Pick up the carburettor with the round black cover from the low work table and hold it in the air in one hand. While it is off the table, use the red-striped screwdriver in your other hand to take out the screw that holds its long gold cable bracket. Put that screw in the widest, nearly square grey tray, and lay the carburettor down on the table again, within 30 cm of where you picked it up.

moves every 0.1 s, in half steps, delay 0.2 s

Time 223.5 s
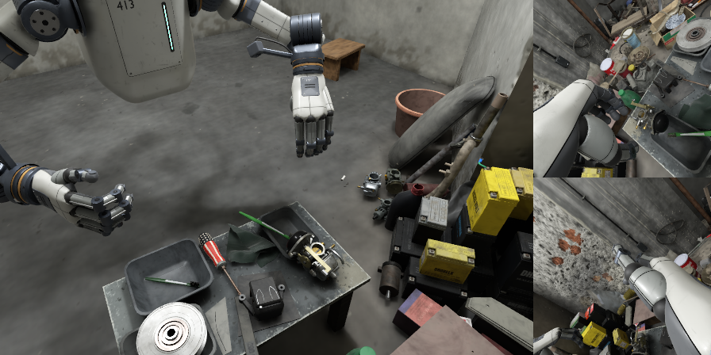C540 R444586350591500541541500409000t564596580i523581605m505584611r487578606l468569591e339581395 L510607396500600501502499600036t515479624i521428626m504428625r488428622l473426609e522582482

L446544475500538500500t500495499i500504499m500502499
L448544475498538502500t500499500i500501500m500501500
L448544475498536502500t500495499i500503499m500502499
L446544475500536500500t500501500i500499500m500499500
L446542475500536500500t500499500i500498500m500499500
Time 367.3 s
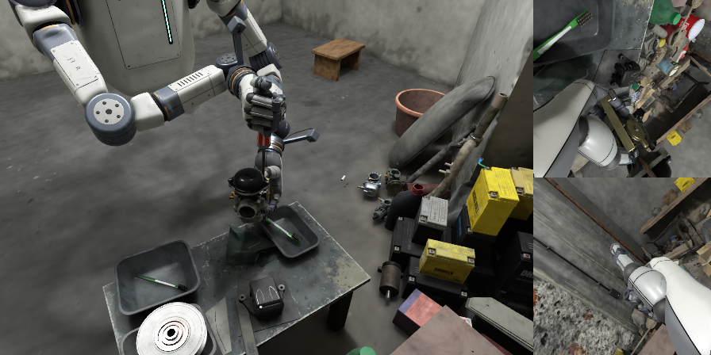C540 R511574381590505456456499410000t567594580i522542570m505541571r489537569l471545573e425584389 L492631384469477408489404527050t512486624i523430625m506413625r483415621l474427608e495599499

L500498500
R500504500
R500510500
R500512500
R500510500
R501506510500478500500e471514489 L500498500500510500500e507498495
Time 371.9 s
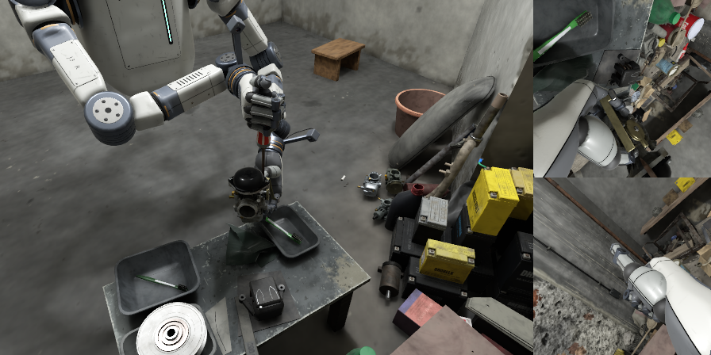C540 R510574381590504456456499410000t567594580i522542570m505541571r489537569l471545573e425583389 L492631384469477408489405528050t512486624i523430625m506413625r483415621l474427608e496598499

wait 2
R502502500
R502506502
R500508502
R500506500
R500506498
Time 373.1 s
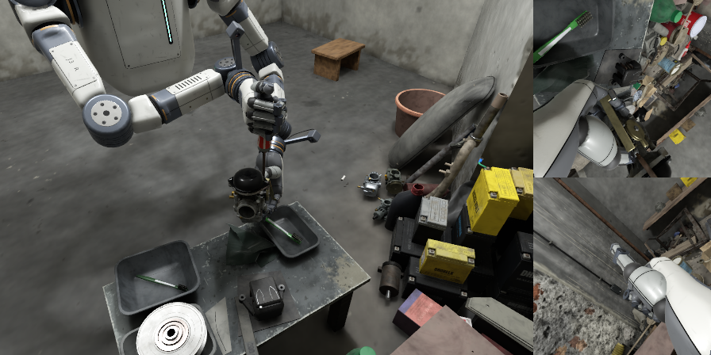C540 R512577384595505471471499404000t567594580i522542570m505541571r489537569l471545573e417585385 L491631384462477410491404528050t512486624i523430625m506413625r483415621l474427608e498598498

R490502541500416500500e410452430 L498494500498540500500
R482502541500418500500e420436435 L498494500498540502500
R477502536502418500500e431430446 L500496500500538502500
R473500532502420500500e445442463 L500496500500538500500
R474502526502430502500e459478486 L498496500500534500500
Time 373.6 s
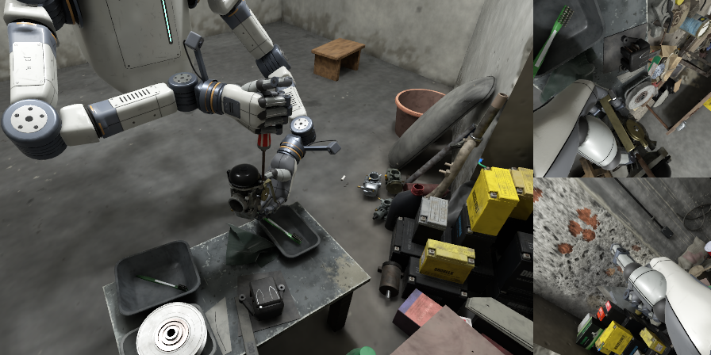C540 R511576396593505536536499407000t567594580i522542570m505541571r489537569l471545573e399576370 L490631385434476428501405530050t512486624i523430625m505413625r483415621l474427608e502598489

R474504520500440504500 L498496500502528500500
R477506514500446504500e483572537 L500498500502524500500
R473508510502446504500e504572543 L500498498500526500500
R469508507502440504500e526542528 L500498500500528502500
R465502507502434500500i500501496e547508510 L500494498500530502500
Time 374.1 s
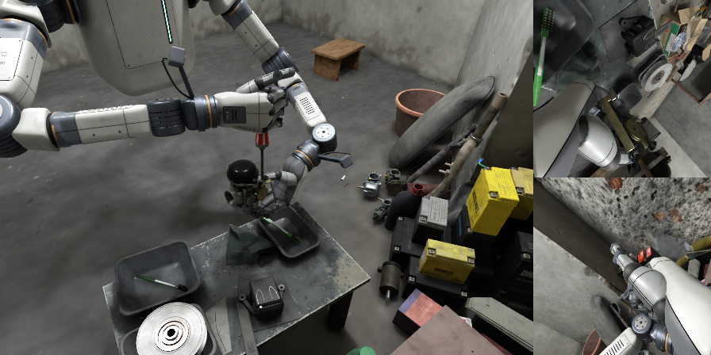C540 R503576405555505584584499445000t567594580i522542570m505541571r489537569l471545573e390576369 L489631386416477451509405529050t512486624i522430625m506413625r483415621l474427608e506595477

R461502505502428502500 L502494500500534500500
R462498499502430502500 L502492500500534500500
R476494498502456502500 L502494500500522502500
R490488499
R498484500
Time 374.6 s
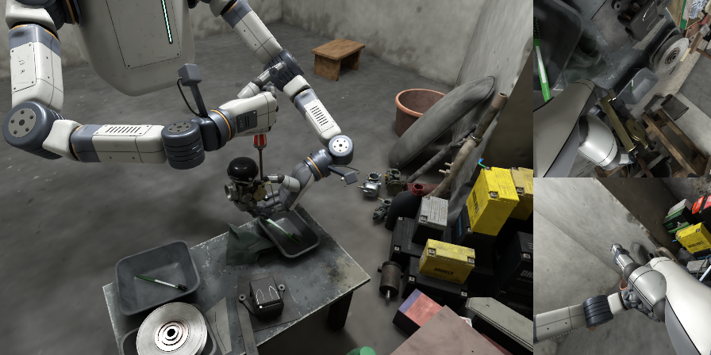C540 R492576407497505600600499503000t567594580i522542570m505541571r489537569l471545574e404578373 L489631387405477478517405525050t512486624i522430625m505413625r483415621l474427608e507590458

R504484500500508504500 L502500502502496500500
R522490502500538502500 L502502502502482500500
R534496503500566502500 L500502500502468500500
R536498497500574500500e422508491 L502500500500464500500
R535498495500570500500e441484483 L502498500500466500500
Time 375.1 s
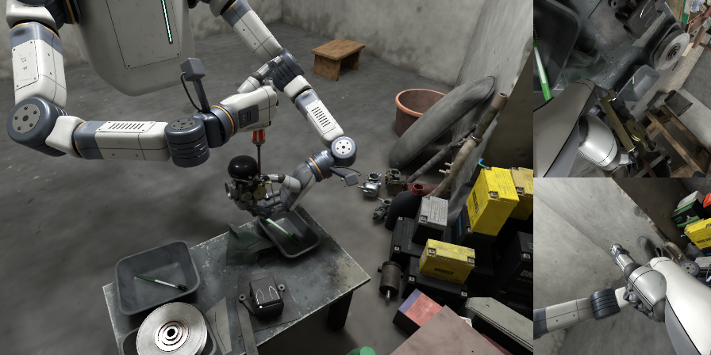C540 R494574407507505600600500493000t567594580i522542570m505541571r489537569l471545573e398580372 L489631387407477473516405526050t512486624i522430625m506413625r483415621l474427608e507592464

R529498493500562500500e464460473 L500498500500470502500
R521494492500550498500 L500496500500476502500
R517492489500544498500e510410459 L500498500500480502500
R517494487500542498500e525410466 L500498500502480502500
R520500478500552500500e535448485 L500498500502476500500
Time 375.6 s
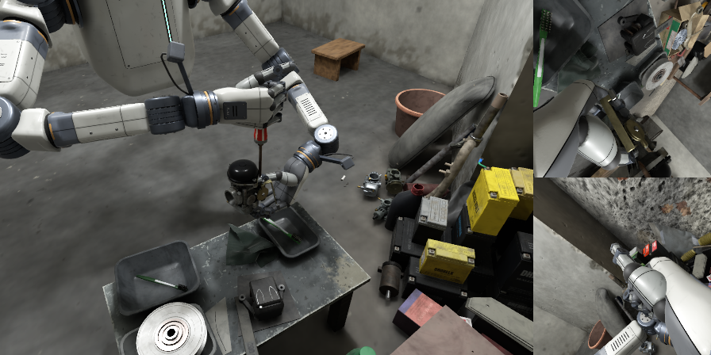C540 R503573405559504581581499441000t567594580i522542570m505541571r489537569l471545573e390567365 L490630386418477448509405529050t512486624i522430625m505413625r483415621l474427608e505596479

R524500474500566498500e546502506 L500498500500470500500
R523506470498576502500e560534521 L498500500500464500500
R519504466500580502500e577544535 L500500498500462500500
R516500461500582500500 L500498500500462502500
R512498461498584498500e588570570 L500498500500460502500
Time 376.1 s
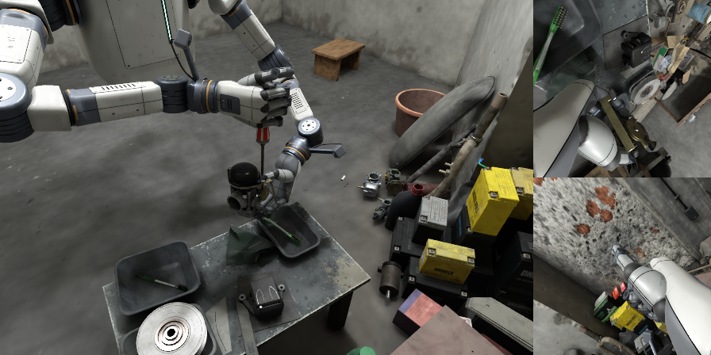C540 R510573396593505536536499407000t567594580i522542570m505541571r489537569l471545573e404567367 L490631385435477427500405530050t512486624i522430625m505413625r483415621l474427608e501598491

R503498462500582498500e576586591 L500498498500460500500
R497498462502580500500e569578603 L500498498500462500500
R495502467500564500500 L502496500498470500500
R496506482500536500500 L500496500498484502500
R497506494
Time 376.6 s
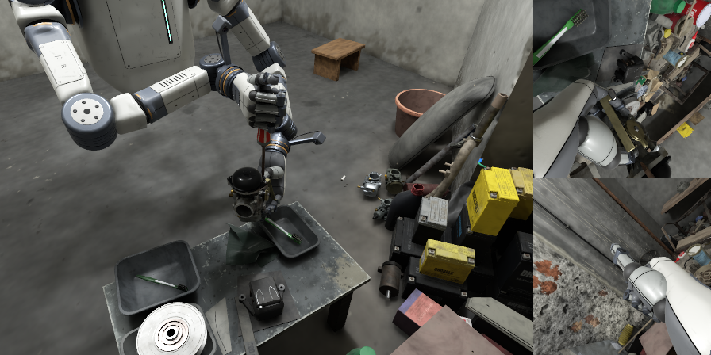C540 R512573384596505471471499404000t567594580i522542570m505541571r489537569l471545573e421582384 L491631384463478410490404528050t512486624i522430625m506413625r483415621l474427608e498598498

hold
hold
R502500500
hold
R500500500
R500502500
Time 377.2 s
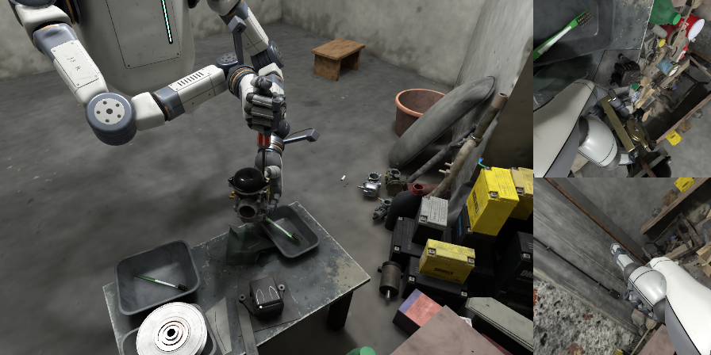C540 R511574382590505456456499410000t567594580i522542570m505541571r489537569l471545573e425584390 L492631384469477408489405528050t512486624i522430625m505413625r483415621l474427608e497598499

R500508500
R500512500
R498510500
R499506506500490500500 L500498500500506500500
R504506518500464500500e456514476 L500496498500518500500e515494491
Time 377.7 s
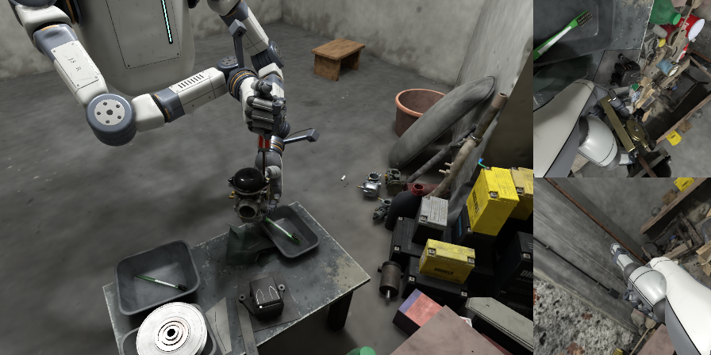C540 R511576382590505456456499410000t567594580i522542570m505541571r489537569l471545573e425584390 L492631384469477408489405528050t512486624i523430625m505413625r483415621l474427608e497598499

R507504529500440500500e430512458 L502496498500528500500
R501502536500428500500e415492438 L500494498498534500500
R496500540500420500500e410470428 L498494498498538502500
R490502541502418500500e410454430 L500494498500540502500
R484502539502416500500e418438434 L500494500500540500500
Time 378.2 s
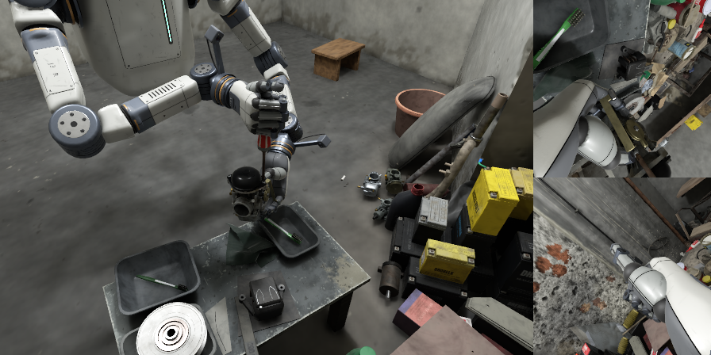C540 R512576391600505507507499400000t567594580i522542570m505541571r489537569l471545573e407583378 L491631384446477419496405530050t512486624i522430625m505413625r483415621l474427608e500598494

R477500536502418500500e431430446 L500494500500538500500
R473500532502422500500e447440461 L498496500500538502500
R472502526502430500500e461478486 L498496500500534502500t505474495i498515496m499518496l491500501
R474506520502438502500 L498498500500528500500
R474508516500444504500 L500496500502526500500
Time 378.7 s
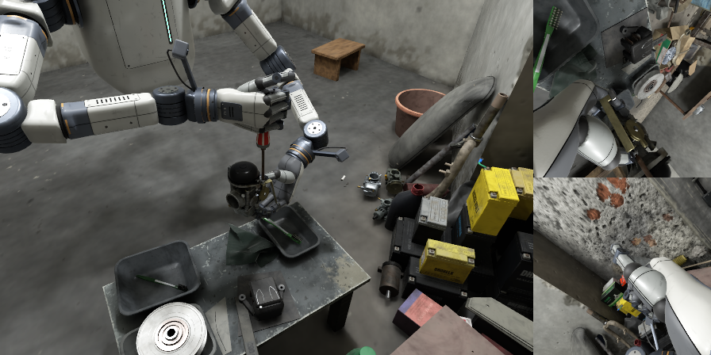C540 R506576403571504571571498429000t567594580i522542570m505541571r489537569l471545573e391569366 L490631385421476443507405530050t511486624i522430625m505413625r483415621l474426609e505596481

R473508512500444504500 L500496500502528500500
R469504507502438504500 L502494498500530500500
R465504505504434502500 L500496498500532502500
R462504501504428502500 L500496498500534502500
R462500499502432502500 L502494500500532500500
